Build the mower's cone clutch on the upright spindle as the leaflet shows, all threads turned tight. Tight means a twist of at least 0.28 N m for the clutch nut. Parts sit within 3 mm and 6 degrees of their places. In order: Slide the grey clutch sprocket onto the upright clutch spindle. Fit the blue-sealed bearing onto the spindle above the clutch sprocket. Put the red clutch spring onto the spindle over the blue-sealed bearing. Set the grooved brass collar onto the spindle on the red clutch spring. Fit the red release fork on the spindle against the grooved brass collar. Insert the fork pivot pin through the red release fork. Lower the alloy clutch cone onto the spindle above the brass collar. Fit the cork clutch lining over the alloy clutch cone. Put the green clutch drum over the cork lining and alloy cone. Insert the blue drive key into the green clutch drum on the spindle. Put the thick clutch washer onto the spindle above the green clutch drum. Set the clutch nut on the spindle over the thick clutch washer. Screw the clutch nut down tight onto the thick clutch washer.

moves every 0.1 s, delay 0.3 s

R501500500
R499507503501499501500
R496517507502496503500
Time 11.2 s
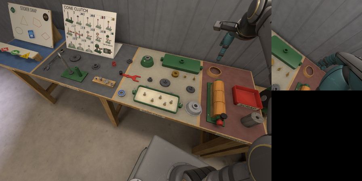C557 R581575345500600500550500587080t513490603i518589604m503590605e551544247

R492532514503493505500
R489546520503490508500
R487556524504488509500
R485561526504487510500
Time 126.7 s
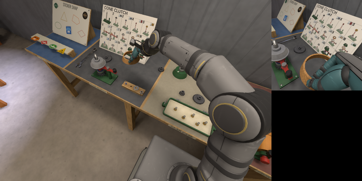C557 R498608366445582486501517598000t516534605i514544606m505537553e555557274

B485555501
B484558501
B485557501
B486552500
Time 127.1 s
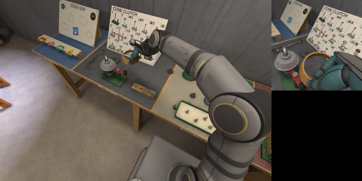C556 R491605365445582486501518598000t515533605i514543605m505537553e551554272

B488544500
B491533500
B495519501
hold
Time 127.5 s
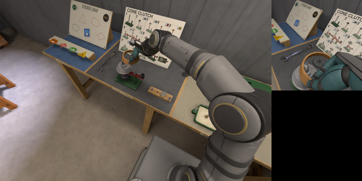C556 R491606365445583486501518598000t515533605i514543605m505537553e551554272

hold
hold
hold
hold
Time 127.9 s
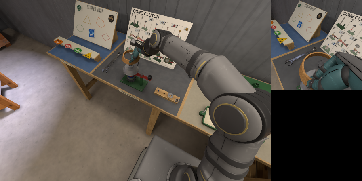C556 R496605366445582486501517598000t514533605i514543605m505537553e553554274

Rt499516494
hold
hold
R500510503497500501500
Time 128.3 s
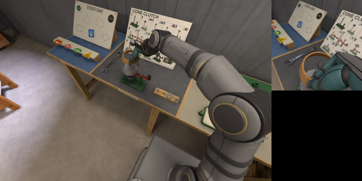C556 R494607365445582486501518598000t514533605i514543605m505537553e552555273

R498521505493500502500
R498533508489501502500
R499539508487501502500
R500537507487500501500
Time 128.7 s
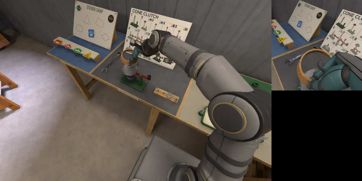C557 R494605365445582485501519598000t513533605i514543605m505537553e552553274

R501531505488500501500
R501523503490500501500
R501516501492500500500
R501509500495500500500
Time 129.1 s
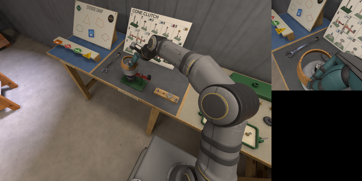C556 R493620367443578473501533595000t513533605i514543605m505537553e551562282

hold
hold
hold
hold
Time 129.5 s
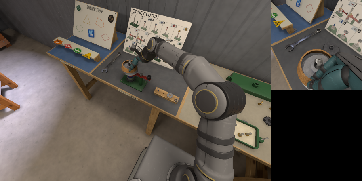C556 R493625368443575467500541591000t513533605i514543605m505537553e551566287

R501498500t501513495i502490496
Rt500505499i500497499
R501497500t500499500i500501500
Rt500499500
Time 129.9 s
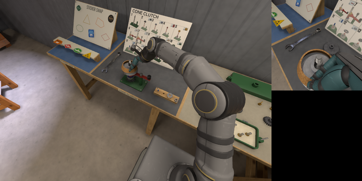C556 R493626368443575466500541591000t513533605i514543605m505537553e551566287

R501497499t500499500i499503501
R501496499t500499500i499504501
R501493497t500496499i499509500m500500501
R501490494t500492499i499512499m500499505
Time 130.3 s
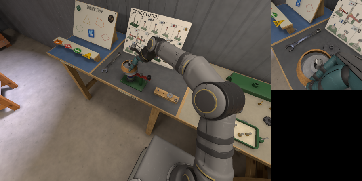C556 R493625368443575466500541591000t513529606i514543605m505537553e550566287

R501486491t500495499i499508499m500500505
R501485489t500498500m500500506
R501488492t500501500i500502500m500500504
R501493495i500500501m500499503
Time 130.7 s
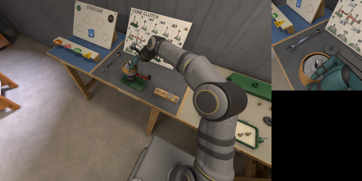C556 R493623367443575466500541591004t513527605i513549606m505537554e551566286

Ri500499500m500500502
Rm500500502
R501499499
hold
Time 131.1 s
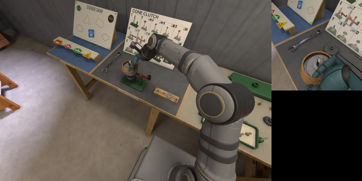C556 R493620364443575467500541591008t513525605i513555606m506536561e551563283

hold
R514501500501501499500t500495500i500505500
R528503501502502498500t500489500i500511500
R547505502504504497500t500484500i500516500
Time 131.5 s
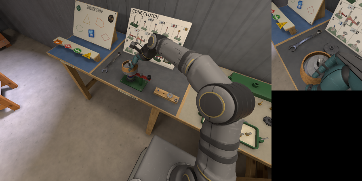C556 R493619364443575466500541591007t513525605i513554605m506536562e551563283

R560507504505505496500t500486500i500514500
R568508504506505495500
R572509504506506495500
R573509503505506495500
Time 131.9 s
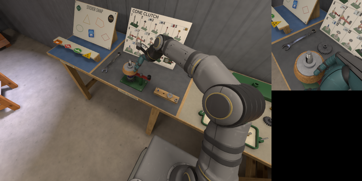C556 R502621365444577470504538592024t513514605i513565605m506536562e553561281

R574509503505506494500
R573509504505506494500
R573509504505506494500
R573509504505506494500
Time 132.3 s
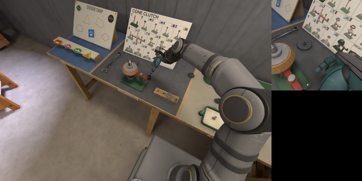C557 R526621367447582479512532594034t512508605i513571605m506536562e560555276

R573509504505507494500
R573509504505507493500
R573509504505507493500
R573509503505507493500
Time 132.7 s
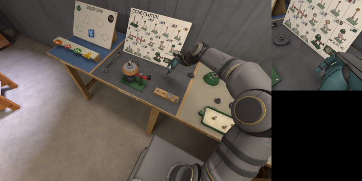C557 R549624368451586487520526595034t512507605i513571605m506536562e566555274

R573509503505507493500
R573509504505507493500
R573509504504507493500
R573509504504507493500
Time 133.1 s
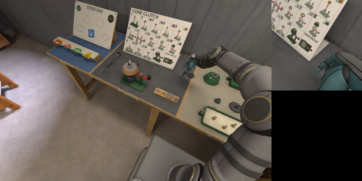C557 R573627370457590496529518594034t512507605i513571605m506536562e572557273

R572509504504507493500
R572510504504507492500
R572510504504507492500
R569509504504507492500
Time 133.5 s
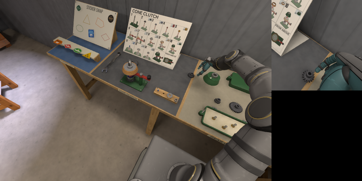C557 R597630372464593503538511592034t512507605i513571605m506536562e579561275

R564508503503507493500
R552507502503506494500
R538505502502505496500
R522503501
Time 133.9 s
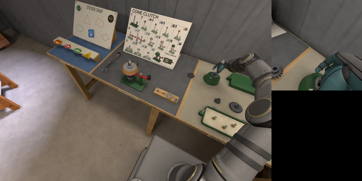C557 R620634374472596510545504589034t512507605i513571605m506536562e586569277

hold
hold
hold
hold
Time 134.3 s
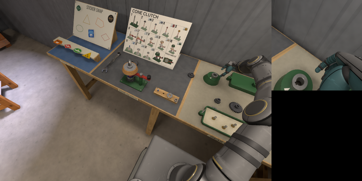C557 R632635374477596513550500587034t512507605i513571605m506536562e590576280

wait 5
R497508504
R494516508500500499500
R491522510
R491523510
R492522507
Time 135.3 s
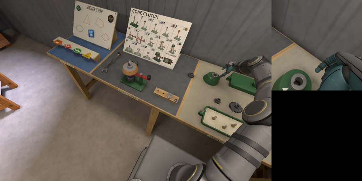C557 R632636375477596513550500587034t512507605i513571605m506536562e590576280

R494518505
R496512502
hold
hold
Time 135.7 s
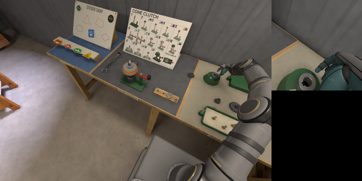C557 R630643378478597513550500587034t512507605i513571605m506536562e590579282

R500500500
hold
hold
Rt500504500i500495500
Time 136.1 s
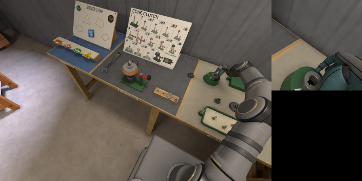C557 R628646378478597513550500587034t512507605i513571605m506536562e590580283

hold
Rt500505500i500495500
Rt500504500i500495500
Rt500504500i500495500
Rt500504500i500495500
Rt500504500i500495500
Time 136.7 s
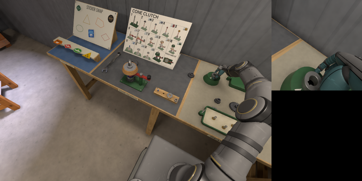C557 R628646378478597513550500587028t513511605i513567605m506536562e590580283

Rt500505500i500499500
Rt500505500
Rt500504499i500495499
Rt500510498i501487498m500500498
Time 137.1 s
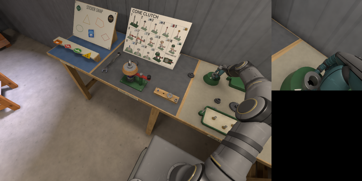C557 R629646378478597513550500587022t513515605i513563606m506536562e590580283

Rt501517496i502480495m500500497
Rt502519495i503479494
Rt502520495i503479494m500500497
R500498499m500500497
R500497500
R500494500m500500497
R500490500
